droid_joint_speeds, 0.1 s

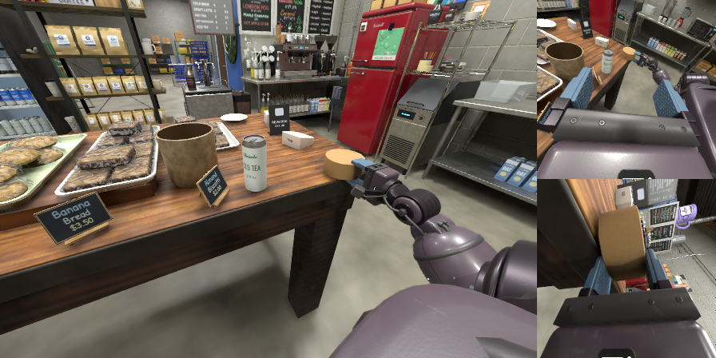R joints -16 26 43 133 -136 30 -88, 418 -559 1052, 97 -23 -1, 0 -1 100, 53. L joints 65 42 2 136 -88 66 19, 437 75 1350, 18 -98 -11, -98 -19 7, 94. Torso joints 211. Camera 194 -55 1340, 66 -52 -54, -61 -79 0

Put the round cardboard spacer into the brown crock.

[0.62, 0.13, 0.12, 0.35, -0.54, 1.25, 0.61, 0.45, -0.08, -0.07, -0.31, -0.08, -0.37, -0.05, -0.09, 0.00, 0.000]
